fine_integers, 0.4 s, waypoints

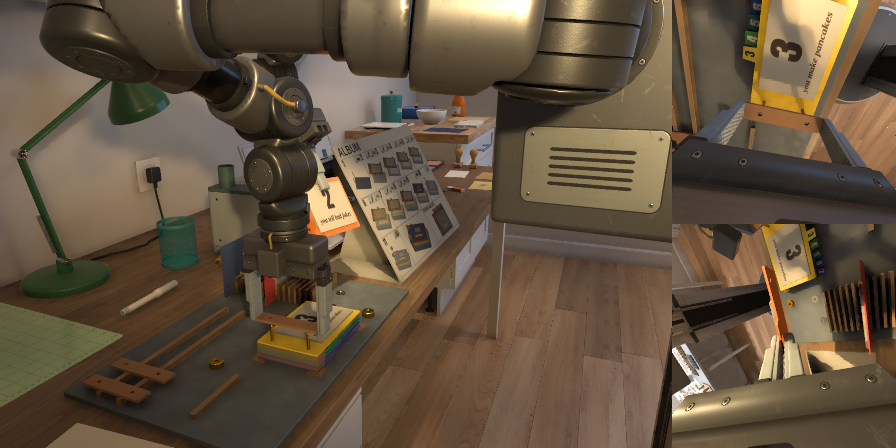R 478 -58 222, -51 12 -85, 85 -3 -52, 5. L 408 148 82, 0 0 -100, -100 -7 0, 99. Base. Camera 9 701 422, 48 -83 -29, -87 -49 -2
47811,-5798,22202,-19293,-18174,4226,467,40844,14785,8152,22940,-21457,-42,9873,0,0,0

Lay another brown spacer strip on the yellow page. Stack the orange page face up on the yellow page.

47824,-5828,22183,-19289,-18178,4213,0,40869,14754,7590,22945,-21462,-45,8800,4,0,-2
